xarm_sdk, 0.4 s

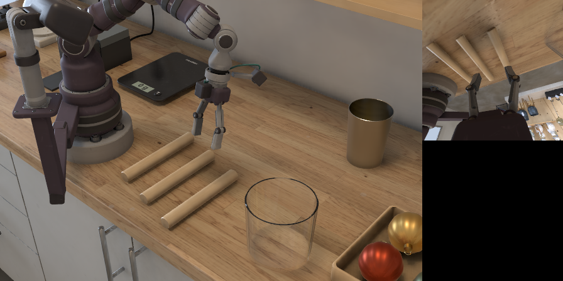R 246 -170 120, -20 -15 -97, 57 -82 1, 50. Camera 236 -1083 738, 2 82 -57, 100 -4 -3
arm.set_servo_cartesian([245.7, -170.0, 120.1, 179.5, 14.4, 34.4])
arm.set_gripper_position(460)

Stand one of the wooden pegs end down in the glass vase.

arm.set_servo_cartesian([277.7, -176.5, 61.1, 180.4, 17.8, 44.8])
